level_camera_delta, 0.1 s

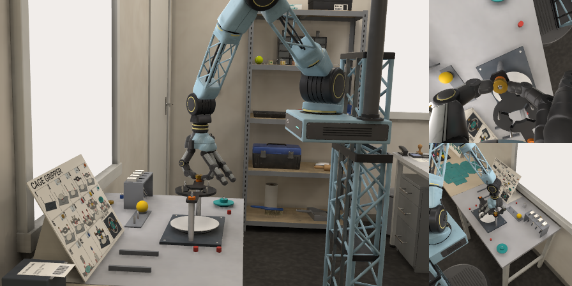R -45 416 1793, 0 100 1, 86 1 -51, 22, tips 0 -25 157, 30 125 157, 0 21 159, -30 125 157. Base. Camera 574, 0 15 99, 100 -3 0

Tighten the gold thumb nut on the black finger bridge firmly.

R500499501500499500486t500502499i500501500m500496499r500500500 B500500500
